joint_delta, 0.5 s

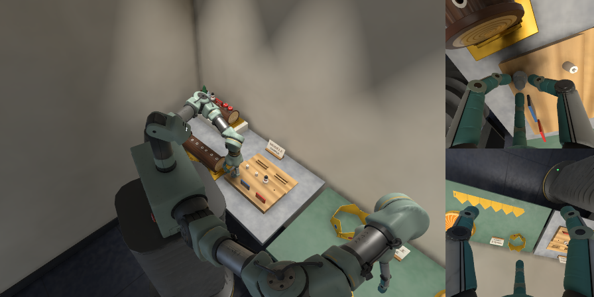R joints -11 125 19 85 -97 120 56, 387 -506 467, 0 0 -100, 0 100 0, 142, tips 0 -82 147, 71 41 147, -71 41 147. L joints 78 42 -102 122 -137 93 80, 386 177 73, -1 0 -100, 91 42 0, 34, tips 0 25 146, 22 -13 146, -22 -13 146. Torso joints 480. Base. Camera -54 -579 1193, 30 61 -73, 89 -45 -1

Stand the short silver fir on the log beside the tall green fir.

R499500500500500500500500 L474495490481480478504474t500497500i493503500m503502500 B500500500
